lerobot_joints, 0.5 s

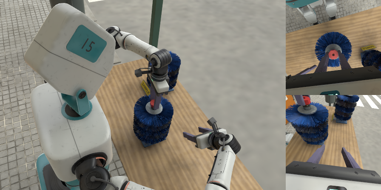R joints 99 47 -107 84 -42 55 -66, 540 -120 167, 6 70 -71, 100 -9 0, 72. L joints 107 20 -82 95 -73 102 -110, 413 44 265, 0 0 -100, 15 99 0, 38. Torso joints 324. Base. Camera 15 -522 1078, 34 58 -74, 89 -45 6
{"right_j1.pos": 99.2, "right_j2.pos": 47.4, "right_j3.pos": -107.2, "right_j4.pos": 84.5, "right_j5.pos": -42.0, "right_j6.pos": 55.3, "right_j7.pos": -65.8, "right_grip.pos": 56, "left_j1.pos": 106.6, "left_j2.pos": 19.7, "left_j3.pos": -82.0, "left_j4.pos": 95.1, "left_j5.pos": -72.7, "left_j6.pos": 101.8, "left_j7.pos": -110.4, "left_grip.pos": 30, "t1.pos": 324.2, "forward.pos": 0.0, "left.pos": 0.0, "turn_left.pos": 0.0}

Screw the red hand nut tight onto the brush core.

{"right_j1.pos": 99.0, "right_j2.pos": 47.4, "right_j3.pos": -107.2, "right_j4.pos": 84.4, "right_j5.pos": -41.9, "right_j6.pos": 55.2, "right_j7.pos": -65.9, "right_grip.pos": 56, "left_j1.pos": 104.7, "left_j2.pos": 19.6, "left_j3.pos": -80.4, "left_j4.pos": 95.2, "left_j5.pos": -74.4, "left_j6.pos": 102.9, "left_j7.pos": -159.4, "left_grip.pos": 22, "t1.pos": 325.5, "forward.pos": 0.0, "left.pos": 0.0, "turn_left.pos": 0.0}
